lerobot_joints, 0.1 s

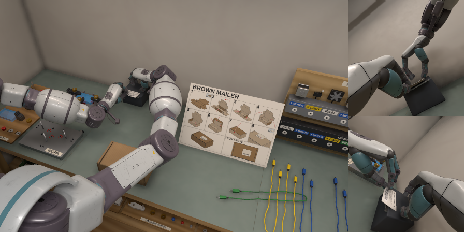R joints 88 15 -49 47 99 -54 -71, 984 10 106, 29 34 -89, 22 89 41, 33, tips 21 32 152, 30 85 154, 6 85 154. L joints 100 31 -109 92 -27 -70 118, 911 55 97, 83 -1 -55, -55 0 -83, 0, tips 22 -50 152, 30 -64 154, 6 -63 155. Torso joints 473. Base. Camera -113 -557 1009, 70 23 -68, 33 -94 3
{"right_j1.pos": 88.0, "right_j2.pos": 14.8, "right_j3.pos": -48.9, "right_j4.pos": 47.1, "right_j5.pos": 98.7, "right_j6.pos": -54.0, "right_j7.pos": -71.4, "right_grip.pos": 27, "right_thumb_x.pos": 21.3, "right_thumb_y.pos": 32.1, "right_thumb_z.pos": 152.4, "right_index_x.pos": 30.0, "right_index_y.pos": 85.1, "right_index_z.pos": 154.4, "right_middle_x.pos": 5.9, "right_middle_y.pos": 85.1, "right_middle_z.pos": 154.2, "left_j1.pos": 100.3, "left_j2.pos": 30.9, "left_j3.pos": -109.0, "left_j4.pos": 92.3, "left_j5.pos": -27.5, "left_j6.pos": -69.9, "left_j7.pos": 118.4, "left_grip.pos": 0, "left_thumb_x.pos": 22.3, "left_thumb_y.pos": -49.9, "left_thumb_z.pos": 152.3, "left_index_x.pos": 29.7, "left_index_y.pos": -63.8, "left_index_z.pos": 154.3, "left_middle_x.pos": 6.3, "left_middle_y.pos": -63.5, "left_middle_z.pos": 154.6, "t1.pos": 472.5, "forward.pos": 0.0, "left.pos": 0.0, "turn_left.pos": 0.0}

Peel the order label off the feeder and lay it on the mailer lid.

{"right_j1.pos": 87.3, "right_j2.pos": 13.7, "right_j3.pos": -48.1, "right_j4.pos": 44.4, "right_j5.pos": 99.8, "right_j6.pos": -54.0, "right_j7.pos": -74.3, "right_grip.pos": 45, "right_thumb_x.pos": 28.3, "right_thumb_y.pos": 11.1, "right_thumb_z.pos": 155.4, "right_index_x.pos": 30.0, "right_index_y.pos": 85.2, "right_index_z.pos": 154.3, "right_middle_x.pos": 5.9, "right_middle_y.pos": 85.2, "right_middle_z.pos": 154.3, "left_j1.pos": 100.5, "left_j2.pos": 30.7, "left_j3.pos": -108.7, "left_j4.pos": 91.8, "left_j5.pos": -27.1, "left_j6.pos": -69.3, "left_j7.pos": 118.3, "left_grip.pos": 0, "left_thumb_x.pos": 25.7, "left_thumb_y.pos": -80.1, "left_thumb_z.pos": 138.6, "left_index_x.pos": 28.6, "left_index_y.pos": -42.9, "left_index_z.pos": 144.3, "left_middle_x.pos": 6.9, "left_middle_y.pos": -53.9, "left_middle_z.pos": 149.3, "t1.pos": 471.3, "forward.pos": 0.0, "left.pos": 0.0, "turn_left.pos": 0.0}
